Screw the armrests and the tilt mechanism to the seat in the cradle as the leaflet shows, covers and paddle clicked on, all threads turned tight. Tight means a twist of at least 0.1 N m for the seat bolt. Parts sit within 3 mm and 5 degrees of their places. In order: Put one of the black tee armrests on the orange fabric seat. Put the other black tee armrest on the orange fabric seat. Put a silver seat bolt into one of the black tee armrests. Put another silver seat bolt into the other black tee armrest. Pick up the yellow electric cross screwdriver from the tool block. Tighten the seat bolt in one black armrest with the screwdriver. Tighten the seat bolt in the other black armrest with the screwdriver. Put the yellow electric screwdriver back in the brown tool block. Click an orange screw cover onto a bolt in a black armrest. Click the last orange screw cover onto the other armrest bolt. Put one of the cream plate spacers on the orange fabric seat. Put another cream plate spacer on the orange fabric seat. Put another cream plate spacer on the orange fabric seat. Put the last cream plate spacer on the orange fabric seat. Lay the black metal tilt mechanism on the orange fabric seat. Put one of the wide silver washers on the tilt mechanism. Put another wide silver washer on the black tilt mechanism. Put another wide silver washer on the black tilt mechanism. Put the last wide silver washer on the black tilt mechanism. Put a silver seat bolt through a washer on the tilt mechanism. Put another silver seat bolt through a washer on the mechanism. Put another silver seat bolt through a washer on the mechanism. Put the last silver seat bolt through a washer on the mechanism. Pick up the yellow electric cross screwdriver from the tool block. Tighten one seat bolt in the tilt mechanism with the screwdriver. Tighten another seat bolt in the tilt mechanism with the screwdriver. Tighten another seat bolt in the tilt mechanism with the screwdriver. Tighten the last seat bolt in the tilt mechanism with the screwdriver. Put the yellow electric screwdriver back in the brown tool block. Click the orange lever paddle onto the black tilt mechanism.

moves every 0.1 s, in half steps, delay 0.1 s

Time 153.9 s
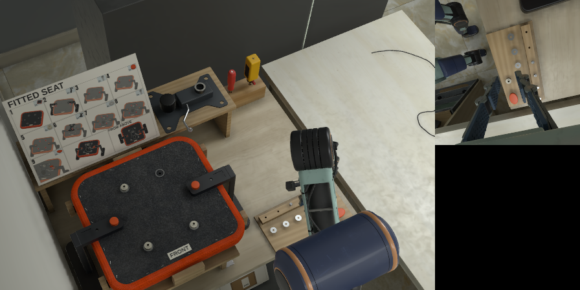C557 R589920460500600499454501589036e564773423

R566584515e563558583
R550584512
R530576507
R514558502
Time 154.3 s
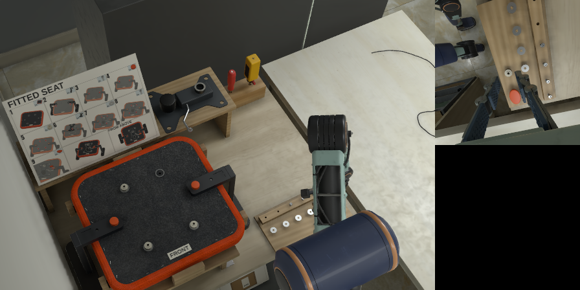C557 R602938463500600499454501589036e577785441

R504540500
R502520501
hold
hold
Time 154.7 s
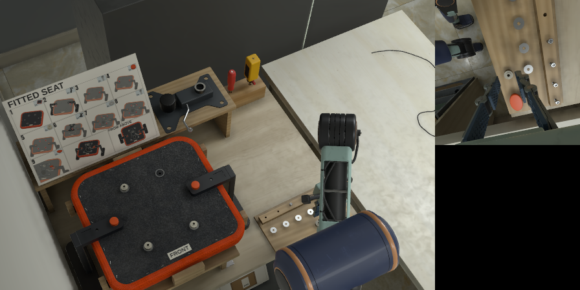C557 R603946463500600500454500589036e585792447

hold
R501516503
R503532504
R501536503
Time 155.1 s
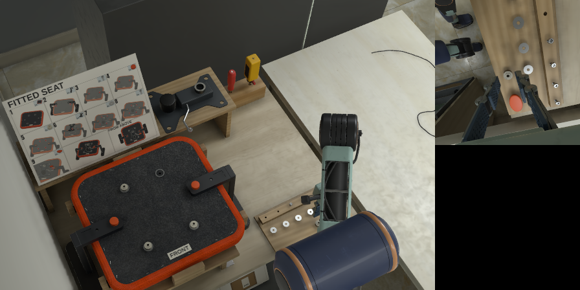C557 R604948463500600500454500589036e586793448

R501528503
R500518500
R500510500
hold
